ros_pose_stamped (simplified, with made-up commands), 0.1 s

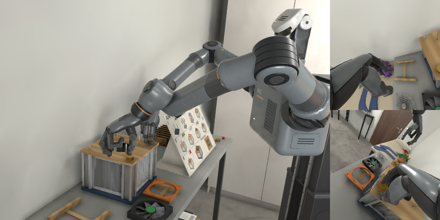R 515 -196 195, 0 0 -100, 37 93 0, 23, tips 17 27 123, 25 67 125, 6 66 124, -14 42 56. L 640 118 283, 0 0 -100, -100 2 0, 44, tips 17 -16 124, 26 -77 125, 6 -77 124, -13 -40 67. Base. Camera 618 1022 697, -12 -95 -29, -99 11 6
right_pose: {position: {x: 0.5153, y: -0.1956, z: 0.1947}, orientation: {x: -0.190, y: -0.982, z: 0.000, w: 0.000}}
right_gripper: {position: 0.0232}
right_thumb: {thumb_x: 0.0172, thumb_y: 0.0272, thumb_z: 0.1234}
right_index: {index_x: 0.0254, index_y: 0.0673, index_z: 0.1248}
right_middle: {middle_x: 0.0056, middle_y: 0.0664, middle_z: 0.1244}
right_ring: {ring_x: -0.0135, ring_y: 0.0423, ring_z: 0.0565}
left_pose: {position: {x: 0.6398, y: 0.1185, z: 0.2830}, orientation: {x: -0.701, y: 0.713, z: -0.002, w: 0.001}}
left_gripper: {position: 0.0444}
left_thumb: {thumb_x: 0.0170, thumb_y: -0.0163, thumb_z: 0.1237}
left_index: {index_x: 0.0263, index_y: -0.0773, index_z: 0.1246}
left_middle: {middle_x: 0.0056, middle_y: -0.0771, middle_z: 0.1242}
left_ring: {ring_x: -0.0131, ring_y: -0.0403, ring_z: 0.0668}
base: {forward: 0.0000, left: 0.0000, turn_left: 0.000}

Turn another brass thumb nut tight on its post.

right_pose: {position: {x: 0.5165, y: -0.1968, z: 0.1966}, orientation: {x: -0.034, y: -0.999, z: 0.004, w: -0.005}}
right_gripper: {position: 0.0254}
right_thumb: {thumb_x: 0.0162, thumb_y: 0.0252, thumb_z: 0.1234}
right_index: {index_x: 0.0254, index_y: 0.0683, index_z: 0.1248}
right_middle: {middle_x: 0.0056, middle_y: 0.0684, middle_z: 0.1244}
right_ring: {ring_x: -0.0135, ring_y: 0.0409, ring_z: 0.0564}
left_pose: {position: {x: 0.6398, y: 0.1180, z: 0.2831}, orientation: {x: -0.701, y: 0.713, z: -0.002, w: 0.001}}
left_gripper: {position: 0.0445}
left_thumb: {thumb_x: 0.0167, thumb_y: -0.0157, thumb_z: 0.1237}
left_index: {index_x: 0.0261, index_y: -0.0772, index_z: 0.1246}
left_ring: {ring_x: -0.0131, ring_y: -0.0403, ring_z: 0.0669}
